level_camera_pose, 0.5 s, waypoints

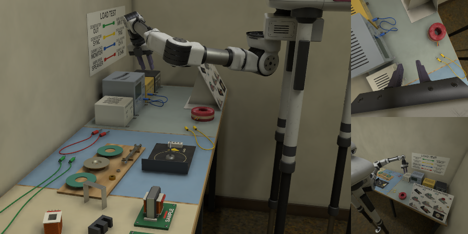R -120 387 1809, 26 93 25, 90 -14 -40, 34. Base. Camera 640, 0 33 95, 100 -1 0
R470597702526593525590486460034 B500500500

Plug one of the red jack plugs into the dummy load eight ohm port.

R447609674519595524588494454034
